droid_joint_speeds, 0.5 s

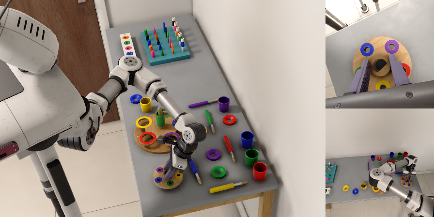R joints -37 90 107 125 76 94 127, 496 -100 49, -42 27 -87, 55 83 -1, 35. Torso joints 625. Base. Camera -9 -1046 1334, 36 65 -67, 83 -55 -10

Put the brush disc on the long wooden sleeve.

[-0.54, 0.15, -0.31, 0.02, -0.44, -0.12, -0.59, 0.76, 0.000, 0.000, 0.000, 0.000]
